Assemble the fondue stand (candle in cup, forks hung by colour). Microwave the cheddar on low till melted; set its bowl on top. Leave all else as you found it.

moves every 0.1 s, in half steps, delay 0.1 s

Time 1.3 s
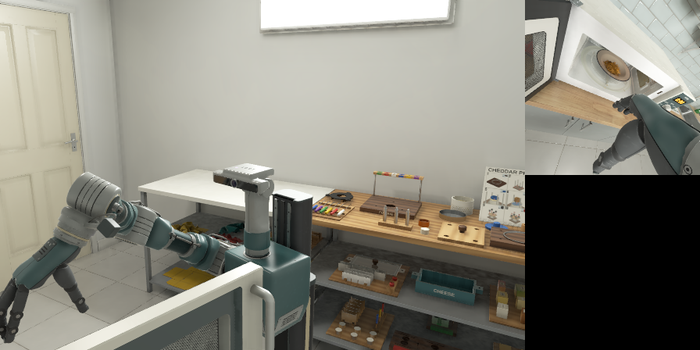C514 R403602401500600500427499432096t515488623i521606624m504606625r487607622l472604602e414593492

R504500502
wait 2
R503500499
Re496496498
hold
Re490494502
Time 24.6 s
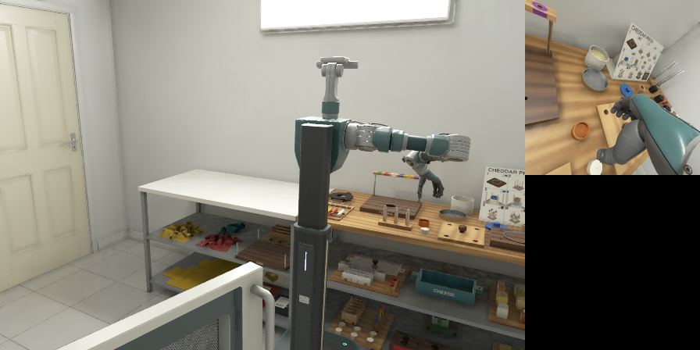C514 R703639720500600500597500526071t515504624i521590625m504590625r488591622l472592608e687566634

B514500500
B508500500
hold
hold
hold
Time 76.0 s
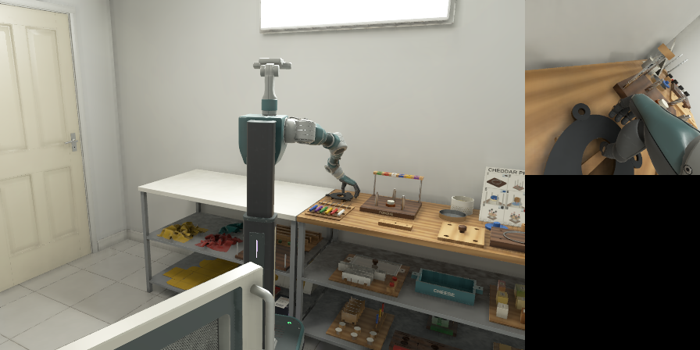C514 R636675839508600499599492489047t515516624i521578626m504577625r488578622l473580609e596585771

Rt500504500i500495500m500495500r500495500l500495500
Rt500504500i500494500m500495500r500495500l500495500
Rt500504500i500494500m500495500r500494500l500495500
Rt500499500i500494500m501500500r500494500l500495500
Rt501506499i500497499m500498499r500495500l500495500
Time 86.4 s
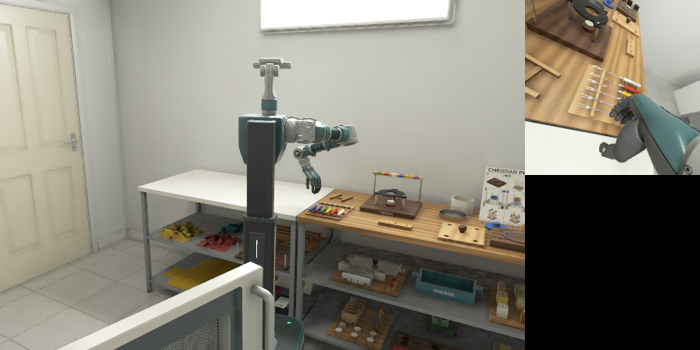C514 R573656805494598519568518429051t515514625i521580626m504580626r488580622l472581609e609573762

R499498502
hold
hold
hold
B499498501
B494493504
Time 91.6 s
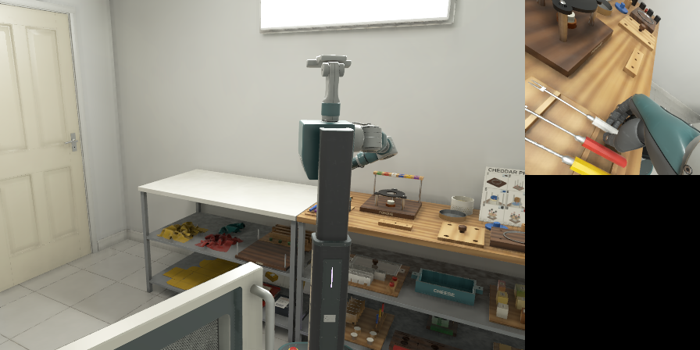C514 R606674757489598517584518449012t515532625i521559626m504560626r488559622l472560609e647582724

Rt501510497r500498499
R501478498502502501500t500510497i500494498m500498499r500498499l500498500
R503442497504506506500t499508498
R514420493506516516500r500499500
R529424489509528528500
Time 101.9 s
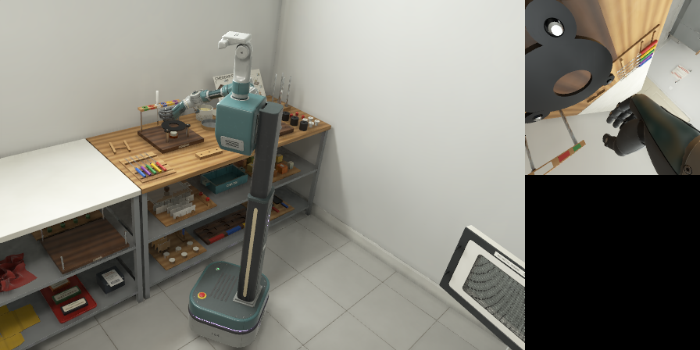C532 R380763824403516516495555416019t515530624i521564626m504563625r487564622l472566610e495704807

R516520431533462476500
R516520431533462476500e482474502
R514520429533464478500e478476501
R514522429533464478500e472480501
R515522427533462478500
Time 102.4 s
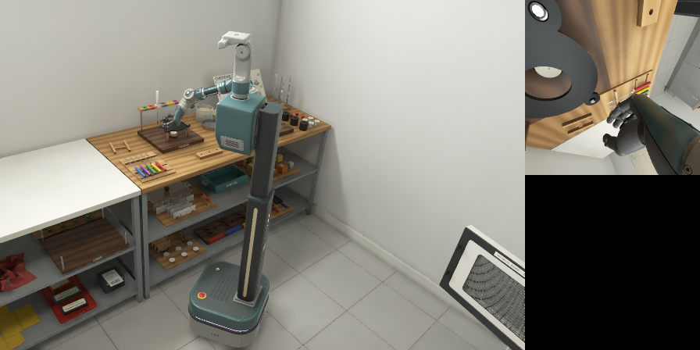C532 R383769806407535491533573441019t515530624i521564626m504563625r487564622l472566610e492698808

R512520429533462478500
R512520429533464478500
R513520427533464478500
R513520427533462478500
R513520427533462478500
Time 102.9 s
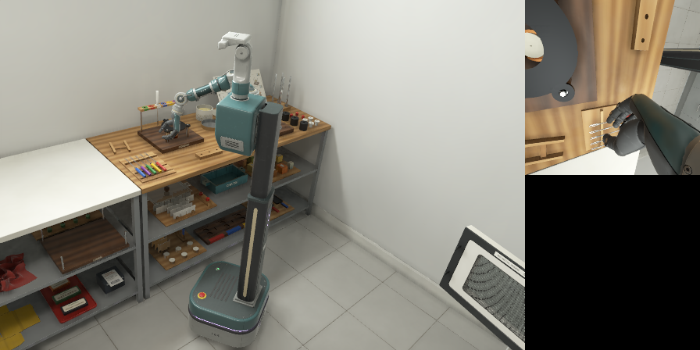C532 R387776787422557476562576480019t515530624i521564626m504563625r487564622l472566610e483693807

R513522427533464478500
R513522427533464478500
R511520425533464478500
R511520425533464478500e410490459
R511522425533464478500e411490453
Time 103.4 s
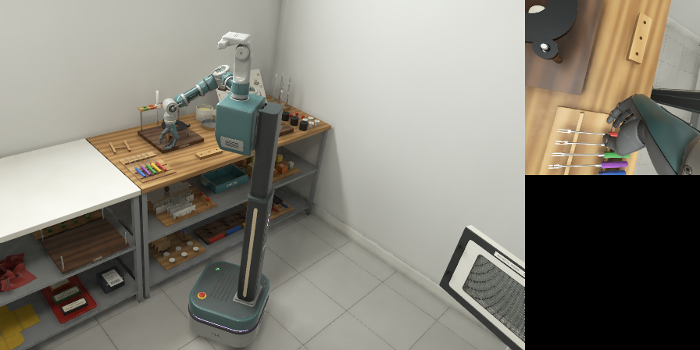C532 R390783768445579474576561524019t515530624i521564626m504563625r487564622l472566610e465690802

R513522425533462478500e406494442
R513524425531464477500
R509532439526472483500
R507538455520480488500
R507528477509488493500
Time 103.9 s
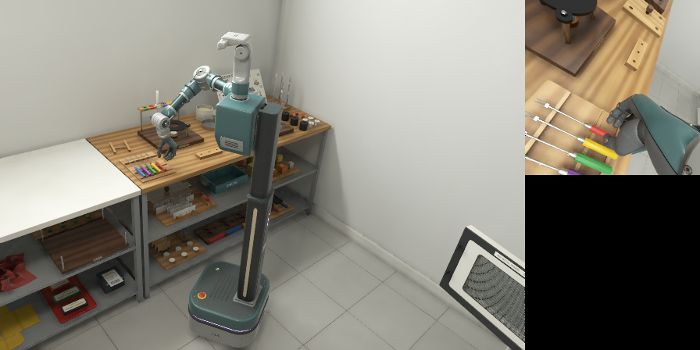C532 R394791751467593484572536559019t515530624i521564626m504563625r487564622l472566610e442690787

hold
R502500498500500500500
hold
hold
hold
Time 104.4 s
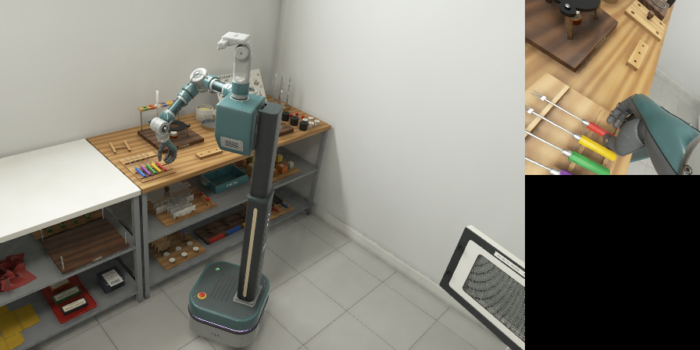C532 R394793750469594485571533563019t515530624i521564626m504563625r487564622l472566610e438692784

hold
R500500500
hold
hold
R502500498
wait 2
R497514494
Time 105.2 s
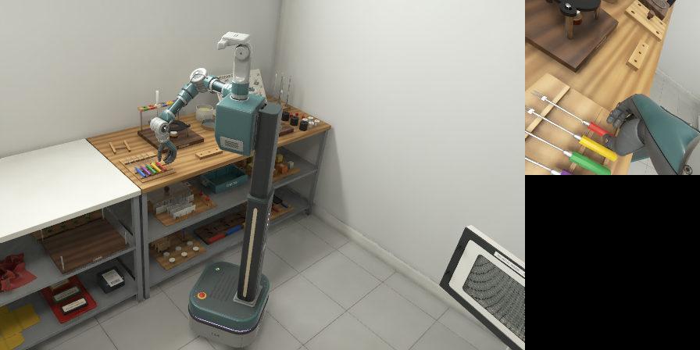C532 R394794750469594485571533563019t515530624i521564626m504563625r487564622l472566610e438692784

R493530491
R491532491
R495524493
R497516496
R500510496
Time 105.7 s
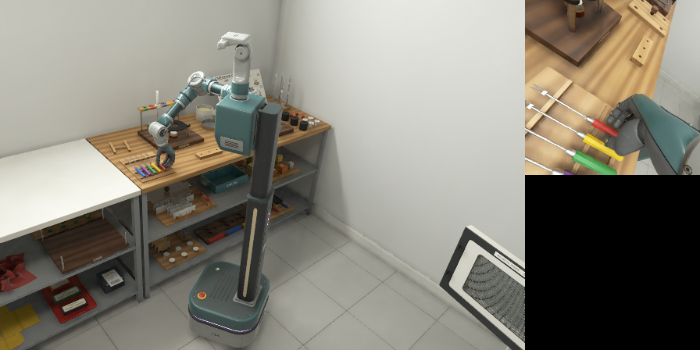C532 R392799749469594485571533563019t515530624i521564626m504563625r487564622l472566610e436696781

R502502500507500495500
R502498500511500489500
R500500498514500484500
R498504496514500484500
R499504494509500489500
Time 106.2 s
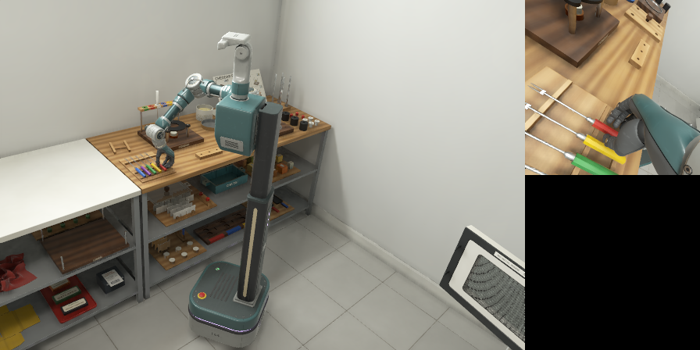C532 R392801749476597491573524564019t515529624i521564626m504563625r487564622l472566610e433698777

R500500496504500497500
hold
R502498498
Rt500503500i500496500m500497500r501496499l500497500
Rt500505500i500494500m500495500r501494499l500494500
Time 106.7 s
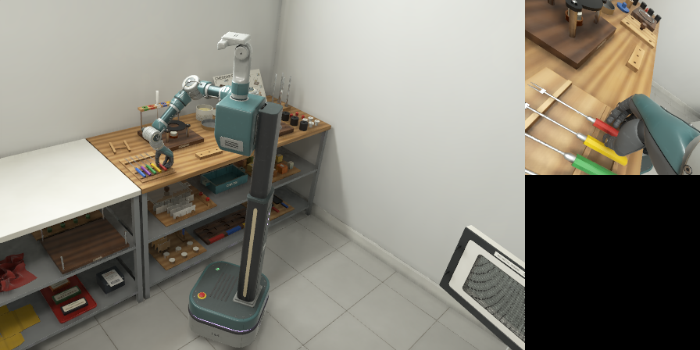C532 R392802749481598495574518565019t515530624i521564626m504563625r487564622l472566610e431699774

Ri500494500m500495500r500494500
Rt500502500i500493500m500495500r500495500l500494500
Rt500503499i500497499m500500499r500495500l500495500
Rt501508498i499496498m500500499
R500494498r500499500
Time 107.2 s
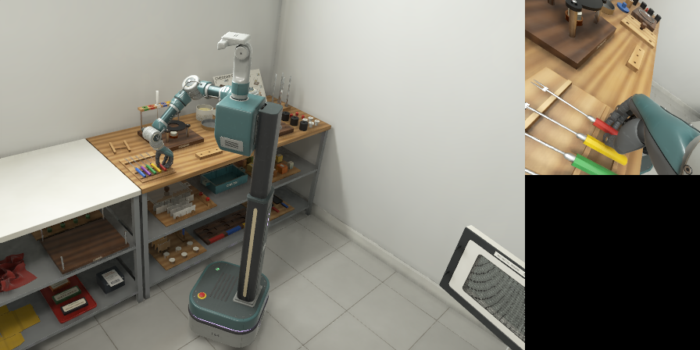C532 R392801749481598495574518565013t515531625i522558626m504558626r487557622l472558610e431699774

R502464502500498496500t500510498i499495499m501498500l500498500
R501430508503494492500r500499499
R497418524508482481500t500508498i500493498
R494426537512470469500m500498499
R491436545512466463500
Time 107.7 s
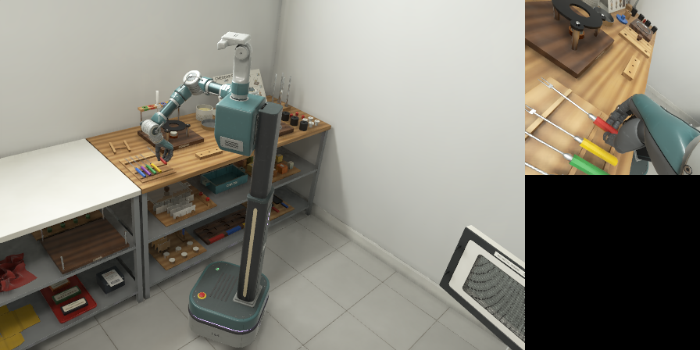C532 R392790752488599496570511570011t515533625i521560627m504559625r487557622l472555610e431692775

R493440545513464461500
R495440546513464461500
R495440546515464461500
R495440546515464461500
R495440544515464461500
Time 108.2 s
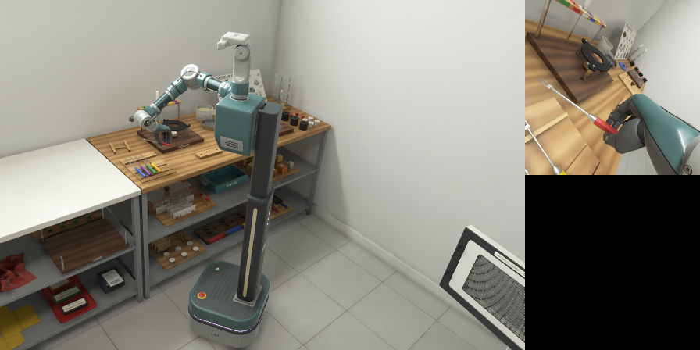C532 R392774765521597509543483588011t515533625i521559626m504558625r487557622l472555610e428684771

R495442544513464461500e488472478
R495442544513464461500e490468479
R493442545514464463500
R490444549514464463500t499508498r500499500
R485444557513464461500
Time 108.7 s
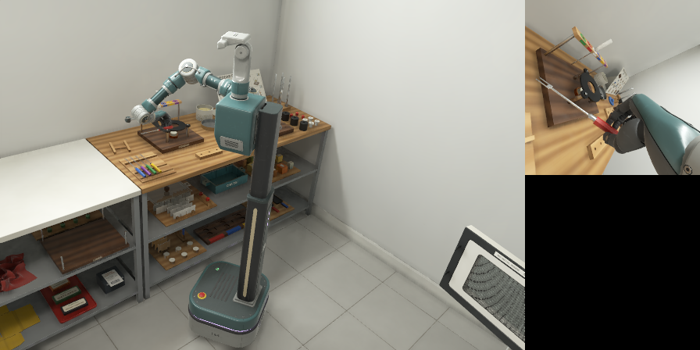C532 R391758778547583531504463593011t515533625i521559626m504558625r487557622l472555610e426676766

R478442566513464461500
R469446571512464463500
R465448574512466465500e507490509
R465448576512468465500e513502524
R464450578512468467500e519502530
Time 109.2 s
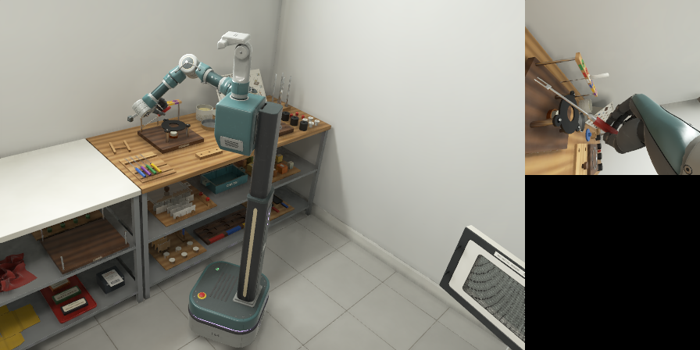C532 R384743797558560556462460583011t515532625i521559626m504559625r487557622l472555610e427669766

R464450578512466467500e522500533
R464450578512466467500e524498533
R466450579512466465500e526500535
R466448579512466465500i500495499r501498499e530498538
R466448579512466467500e532498538
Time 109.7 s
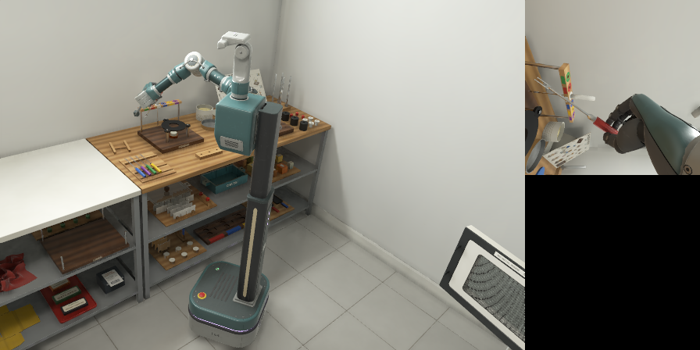C532 R375729819553535577429470563011t515532625i521559626m504559625r487557622l472555610e433668774

R466448579512466467500e537506545
R468450579510466467500e544514552
R471456577510468467500e544520550
R479482560509474475500e528524534
R488510537506484485500
